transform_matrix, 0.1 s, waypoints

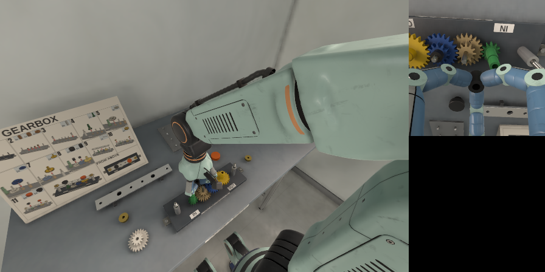R 269 24 101, 0 0 -100, 47 88 0, 12, tips 0 -15 132, 12 7 133, -12 7 133. Base. Camera 45 161 569, 58 -43 -69, -60 -80 0
matrix: -0.882 0.471 0.003 0.269 0.471 0.882 0.001 0.024 -0.002 0.003 -1.000 0.101; gripper: 0.012; thumb: 0.000 -0.015 0.132; index: 0.012 0.007 0.133; middle: -0.012 0.007 0.133
base: 0.000 0.000 0.000

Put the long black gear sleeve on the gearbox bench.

matrix: -0.883 0.470 0.001 0.303 0.470 0.883 0.004 0.083 0.001 0.004 -1.000 0.086; gripper: 0.000; thumb: 0.000 -0.011 0.129; index: 0.005 0.002 0.128; middle: -0.004 0.002 0.127
